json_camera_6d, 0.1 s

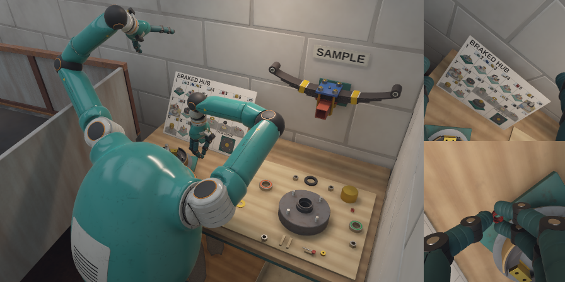R -40 47 1413, 5 80 60, -72 45 -53, 0, tips 0 -10 145, 12 8 146, -12 7 147. L -216 -381 1340, 37 4 93, 88 -33 -33, 126, tips 0 75 145, 12 -74 147, -12 -74 147. Base. Camera 1010, -4 -79 -61
{"right": {"position": [-0.040, 0.047, 1.413], "rotation": [0.691, 0.409, -0.595, -0.721, 0.447, -0.529], "gripper": 0.000, "thumb": [0.000, -0.010, 0.145], "index": [0.012, 0.008, 0.146], "middle": [-0.012, 0.007, 0.147]}, "left": {"position": [-0.216, -0.381, 1.340], "rotation": [-0.292, -0.944, 0.157, 0.883, -0.329, -0.334], "gripper": 0.126, "thumb": [0.000, 0.075, 0.145], "index": [0.012, -0.074, 0.147], "middle": [-0.012, -0.074, 0.147]}, "base": [0.000, 0.000, 0.000]}

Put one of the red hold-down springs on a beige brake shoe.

{"right": {"position": [-0.092, 0.034, 1.419], "rotation": [0.752, 0.372, -0.544, -0.658, 0.482, -0.579], "gripper": 0.000, "thumb": [0.000, -0.006, 0.144], "index": [0.012, 0.006, 0.145], "middle": [-0.012, 0.003, 0.145]}, "left": {"position": [-0.216, -0.381, 1.340], "rotation": [-0.292, -0.944, 0.157, 0.883, -0.329, -0.335], "gripper": 0.126, "thumb": [0.000, 0.075, 0.145], "index": [0.012, -0.074, 0.147], "middle": [-0.012, -0.074, 0.147]}, "base": [0.000, 0.000, 0.000]}
